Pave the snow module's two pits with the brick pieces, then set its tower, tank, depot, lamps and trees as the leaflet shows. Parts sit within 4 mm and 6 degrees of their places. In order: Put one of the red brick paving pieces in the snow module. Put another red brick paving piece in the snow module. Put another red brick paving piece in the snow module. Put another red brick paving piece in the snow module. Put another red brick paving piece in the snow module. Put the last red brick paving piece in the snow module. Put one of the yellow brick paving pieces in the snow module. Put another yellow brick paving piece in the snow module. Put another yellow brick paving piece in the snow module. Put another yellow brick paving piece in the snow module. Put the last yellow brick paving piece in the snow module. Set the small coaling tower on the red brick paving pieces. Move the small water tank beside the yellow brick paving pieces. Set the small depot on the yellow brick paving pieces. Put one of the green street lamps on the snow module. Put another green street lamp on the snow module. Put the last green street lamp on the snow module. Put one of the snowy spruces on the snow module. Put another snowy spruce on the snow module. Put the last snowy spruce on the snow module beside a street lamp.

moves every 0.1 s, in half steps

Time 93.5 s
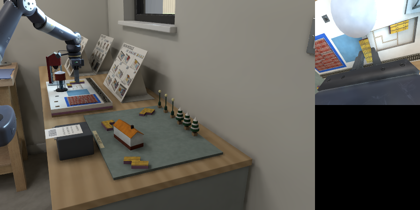C519 R388596609501600498459502591024e358494542

R483528516
R495516505
hold
R500498498
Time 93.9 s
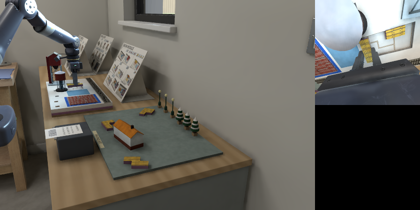C519 R385600612500600499459501591024e358497545

hold
hold
hold
R501498496
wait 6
R500502498
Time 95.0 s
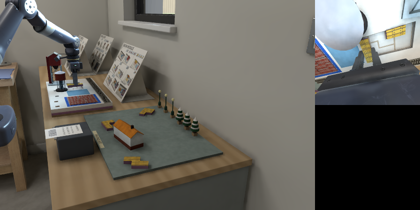C519 R385600611500600499459501591024e358497544

R500506498502500502500
R500508498
R499506496
R498506498
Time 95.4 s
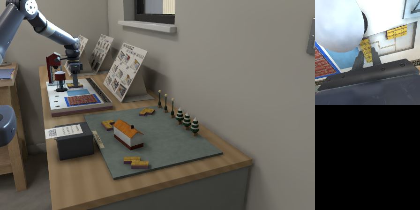C519 R385602611500600500459500591024e358497545

R498506498
R500506498
R500506498
R500506498
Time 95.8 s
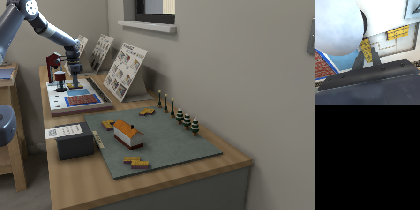C519 R385603611500600500459500591024e358498545

R499506496
R501506496
R502506498
R500504498
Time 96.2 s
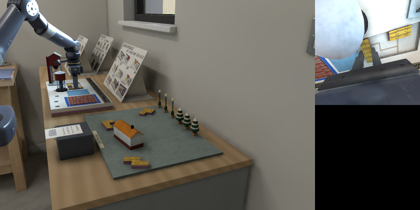C519 R386605611500600500459500591024e359499546

hold
hold
R500498498500500500510
R500498498500500500509
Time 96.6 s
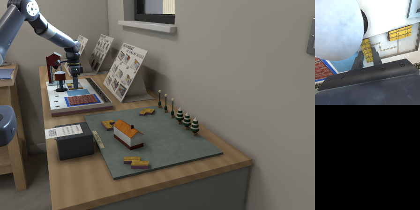C519 R386605611500600500459500591031e359499546

hold
hold
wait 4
R502484491
R509470482500500500532
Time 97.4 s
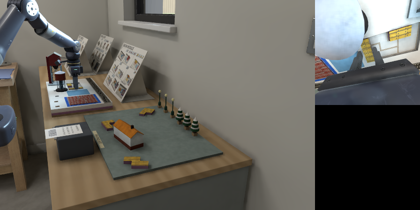C519 R386604611500600500459500591033e359498545

R524468455
R539474425500502498500
R549480405502504498500
R551484395502504498500
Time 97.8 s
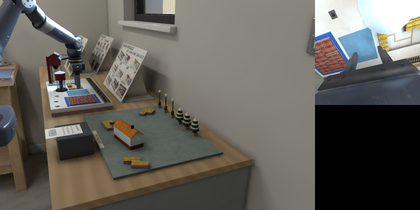C519 R394599597501600500460500592065e361490535

R554484390500506498500
R554484388500506498500
R552486386500506498500
R551486384500506498500
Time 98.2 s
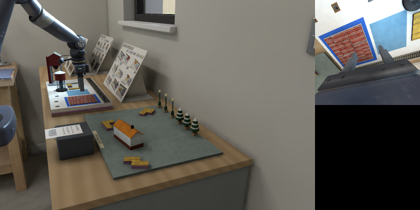C519 R404596576502600501464500593065e364481521

R552486386500506498500
R552488388499506496500
R550488389499506496500
R550488387500506498500
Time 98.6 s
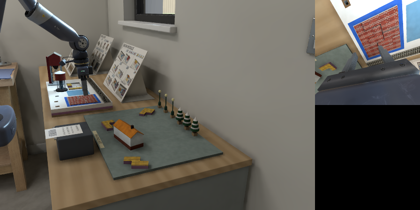C519 R417593548504600501469500595065e365477508

R550488387500508498500
R550488387499508496500
R550488387499506496500
R552488388499506496500
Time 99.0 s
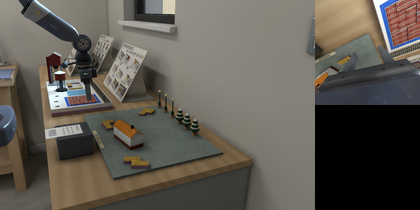C519 R428590523506600502474500596065e367474497

R554490386499508496500
R552492386500508498500
R552492388500508498500
R554494388499508496500
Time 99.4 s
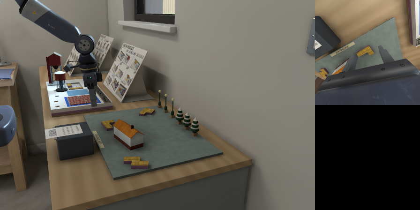C519 R438589502507600502479499598065e371475487

R554494390499508496500
R555496392499508496500
R557500392499508496500
R559502391499508496500
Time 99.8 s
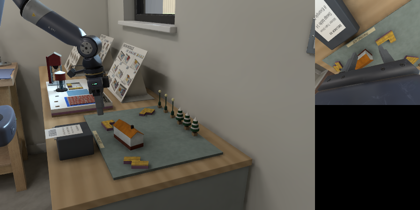C519 R451588474510599502485499599065e378478478

R561504393499508496500
R563508392499508496500
R566514396499508496500
R566520400499508496500
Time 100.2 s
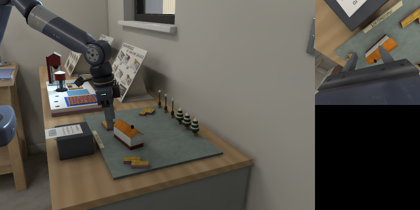C519 R465590451513599502491499600065e388486467

R570528405499508496500
R569534414499508496500
R562540429499508496500
R551540448
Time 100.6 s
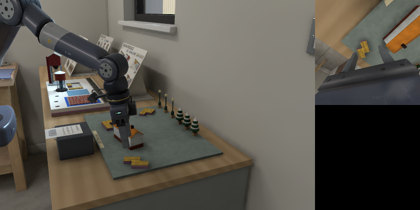C519 R480598432515599501497499600065e400501457

R535534469498502498500
R519528484
R507514497
R500504500500500498500
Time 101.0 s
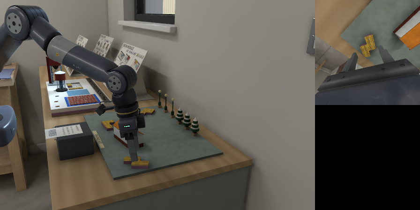C519 R485604427515599500498500600065e404509454

hold
hold
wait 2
R498498502
R497498505
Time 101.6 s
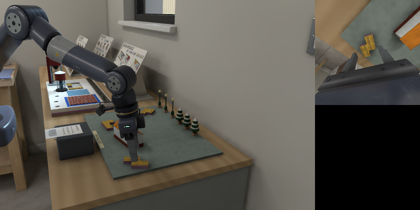C519 R485604427516599500498500600065e404509454

hold
hold
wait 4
R500510500500500500494
R500522500
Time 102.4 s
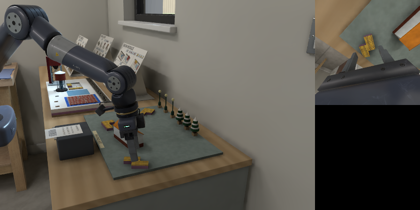C519 R485604427516599500498500600065e404509454

R500524502
R498520502
R498514500
R498508500
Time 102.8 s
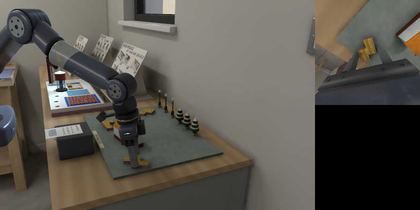C519 R485610428516599500498500600059e406512453

hold
hold
hold
R498498500500500500484
hold
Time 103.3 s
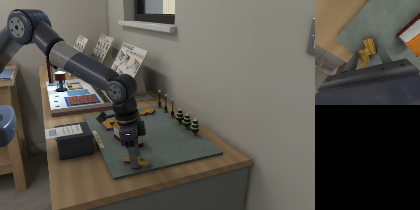C519 R485610428516599500498500600058e406512453

hold
hold
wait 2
R498482500500500500504
R492462501
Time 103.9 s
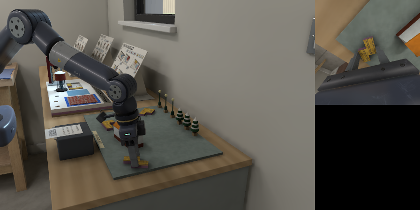C519 R485609428515599500498500600050e406511454

R470444512500504500500
R448438528500508500500
R434436551500512500500
R428442569500518500500
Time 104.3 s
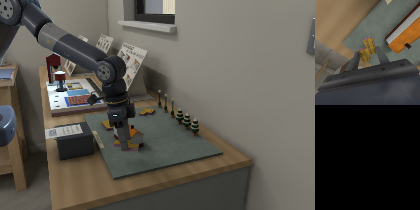C519 R476597434516599499504500600050e396497459

R431450584500520500500
R434460594500520500500
R440470601500520502500
R444474604500520502500
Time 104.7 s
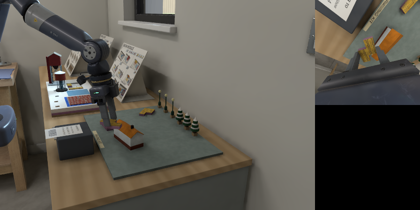C519 R462587454516599496519501598050e383482470

R451480607502518500500
R452484611502518500500
R454488611500518502500
R458490612500518502500
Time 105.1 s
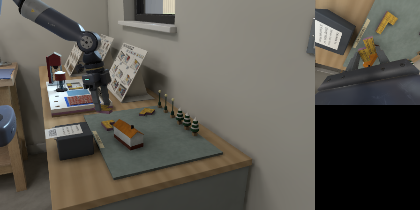C519 R452584475515599494531500595050e373476481

R460494611502518500500
R460496611502518500500
R460498613502518500500
R460500613502518500500
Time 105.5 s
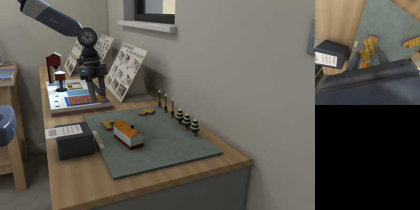C519 R442583503514599492546500589050e368474490

R460502611502518500500
R462504611502518500500
R462504613500516502500
R460506613500516502500
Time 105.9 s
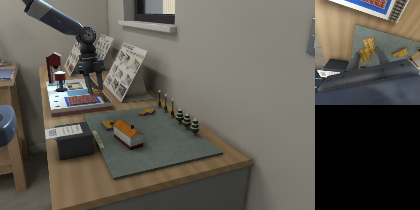C519 R434584528513599490557501582050e366475500

R460508613502518500500
R460508611502518500500
R458508610502516500500
R456510610502516502500
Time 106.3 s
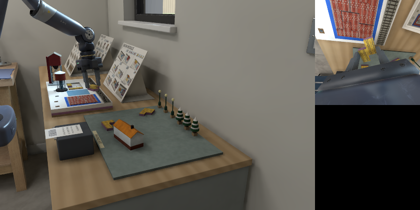C519 R425585553512599488568501574050e366479512

R454510611502518502500
R453510609502518500500
R451512605502516500500
R447514606502516500500
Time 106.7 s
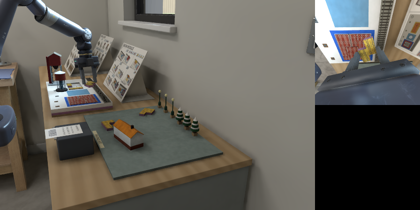C519 R414588577510599487577500564050e365485526

R444512602502518500500
R442512601500518502500
R435514600500516502500
R430516595502516500500
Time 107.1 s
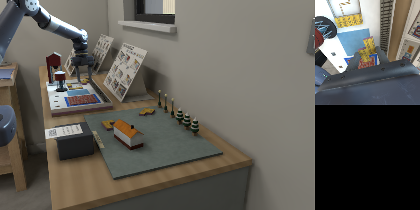C519 R401592601508599486585501553050e362495541

R427516585502518500500
R423518578502516500500
R426518561502512500500
R433518545502510502500
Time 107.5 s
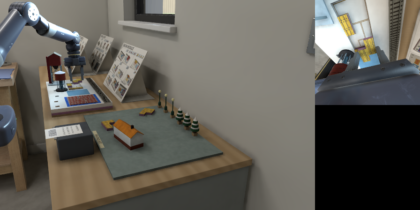C519 R384596618507599485590500543050e355505552

R454518527
R472518511500502500500
R486510503
hold
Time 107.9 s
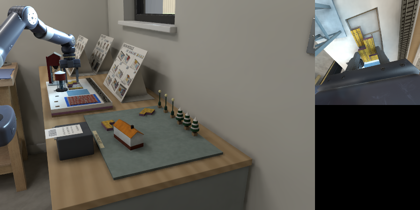C519 R377600622506599485592500540050e353508555

hold
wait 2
R501498496
hold
R501498496
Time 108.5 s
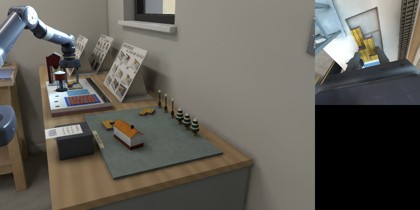C519 R377600622506599485592500540050e353508555

hold
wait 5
R500500498
R498504498
R498508498500498500500
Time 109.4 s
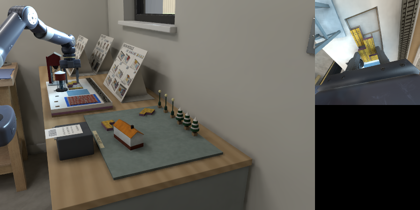C519 R377600622506599485592500540050e353508555

R500508498
R500508498
R500506498
R500506498
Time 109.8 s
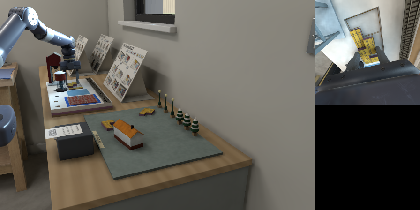C519 R377602622506599485591501541050e353509556

R500506498
R500506498
R498506498
R498506498
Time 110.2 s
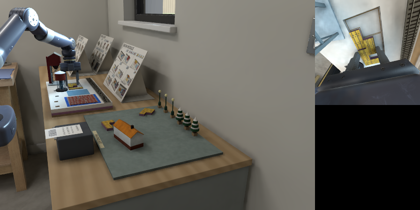C519 R377604622506599485591501541050e353510556

R498504498
R499502496
hold
R500498498
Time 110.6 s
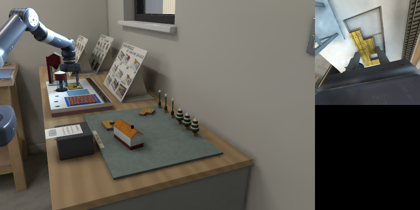C519 R377605622506599485591501541050e353510556

hold
hold
R500498498500500500510
R500498498500500500509
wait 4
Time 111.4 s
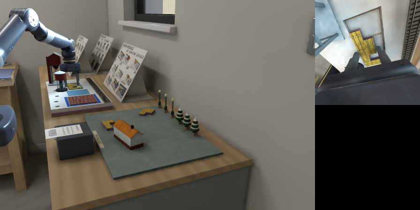C519 R377605622506599485591501541059e353510556

hold
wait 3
R504482497
R511466494500502500505
R539460480502506502500
